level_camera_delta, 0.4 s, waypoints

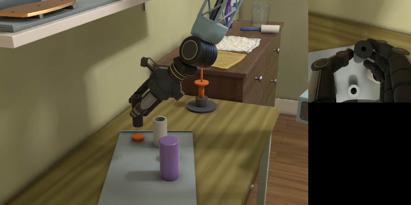R -69 499 1123, -66 71 25, 30 -6 95, 29, tips 0 -25 175, 30 22 177, 0 27 178, -30 22 177. Camera 675, -1 39 92, 100 4 0

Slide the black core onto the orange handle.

R570462565499503500485t500504500i500499500m500493498r500499500
